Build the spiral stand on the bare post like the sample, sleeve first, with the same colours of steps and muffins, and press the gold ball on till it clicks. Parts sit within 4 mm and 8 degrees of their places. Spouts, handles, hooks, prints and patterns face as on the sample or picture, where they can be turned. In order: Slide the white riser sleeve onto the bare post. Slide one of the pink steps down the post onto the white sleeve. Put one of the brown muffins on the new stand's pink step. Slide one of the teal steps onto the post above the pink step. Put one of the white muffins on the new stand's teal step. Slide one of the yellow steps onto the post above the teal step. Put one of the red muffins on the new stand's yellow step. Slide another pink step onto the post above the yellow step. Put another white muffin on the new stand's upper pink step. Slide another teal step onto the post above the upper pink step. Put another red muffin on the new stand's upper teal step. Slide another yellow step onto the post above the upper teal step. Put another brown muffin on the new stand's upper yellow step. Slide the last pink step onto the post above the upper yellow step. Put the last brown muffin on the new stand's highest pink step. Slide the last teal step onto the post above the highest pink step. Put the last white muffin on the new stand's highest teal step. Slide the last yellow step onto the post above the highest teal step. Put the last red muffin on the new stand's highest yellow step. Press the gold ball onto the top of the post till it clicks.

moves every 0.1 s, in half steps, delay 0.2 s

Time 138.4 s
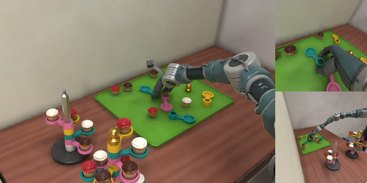C534 R527688529462592513532500595039t515520624i524574626m506574625r490540566l479539560e582607438

hold
Rt500505500i500494500m500495500
R501498495501500502500t500511500i500489500m500489500
Rt500505499i500497499m500498499r500500499l500500499
Rt500499500i500498500m500499500l500499500
Rt501506499i499496499m500497499l500500499
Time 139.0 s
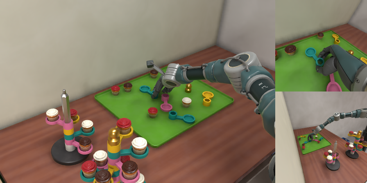C534 R527688529462591513532500595028t515525625i524568626m506568626r490540566l479539560e582607438

R501498495t501514497i499491498m500492498r500500497l500500498
Rt502521495i499489497m499490497l501500497
R501496495t502520494r500500497l501501497
R500482493i498489497r500500497e497490502
R494466494m500491497r500500497l501500498
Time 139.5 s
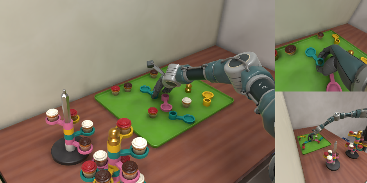C534 R527688529462591513532500595026t515526624i524566625m506566625r490540563l479539557e582607438

R475440494t501516496i498491498m500492498r500500497l500500498
R454426490t501513497i499492498m500494498r500500497l500500498
R433416482500496500500l500500498
R423422472500492500500r500501498l500501498
R417430459500482500500r500501498l500501498
